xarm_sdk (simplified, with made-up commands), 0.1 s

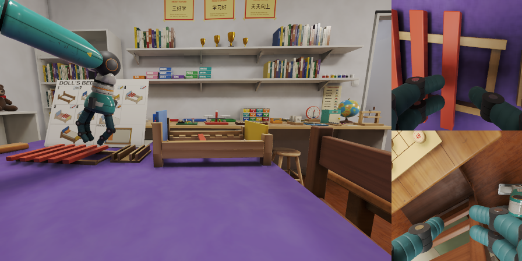R 375 -293 970, 9 0 -100, -100 0 -9, 25, tips 0 -22 145, 12 21 146, -12 21 147. L 409 607 846, -13 23 -96, 45 -85 -26, 24, tips 0 21 145, 12 -20 146, -12 -20 146. Base. Head 34 9. Camera 170 52 949, 82 56 -15, 56 -83 0
right.set_servo_cartesian([375.3, -292.6, 970.4, -175.0, -0.2, -89.9])
right.set_gripper_position(169)
right.move_thumb(0.0, -21.6, 145.0)
right.move_index(11.5, 20.5, 146.2)
right.move_middle(-11.5, 20.6, 147.0)
left.set_servo_cartesian([408.5, 607.4, 846.1, -164.8, 0.6, 27.9])
left.set_gripper_position(159)
left.move_thumb(0.0, 20.9, 145.1)
left.move_index(11.5, -20.1, 146.4)
left.move_middle(-11.5, -19.6, 146.3)
base.move(0.0, 0.0, 0.0)
head.move(34.3, 8.5)

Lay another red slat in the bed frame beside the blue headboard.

right.set_servo_cartesian([375.3, -292.7, 970.4, -175.0, -0.2, -89.9])
right.move_thumb(0.0, -21.6, 145.1)
right.move_index(11.5, 20.3, 146.2)
right.move_middle(-11.5, 21.0, 146.8)
left.set_servo_cartesian([408.3, 608.0, 842.2, -164.8, 0.4, 27.9])
left.set_gripper_position(157)
left.move_thumb(0.0, 21.0, 145.1)
left.move_index(11.5, -19.7, 146.4)
left.move_middle(-11.5, -19.7, 146.3)
base.move(-0.1, 0.0, 0.0)
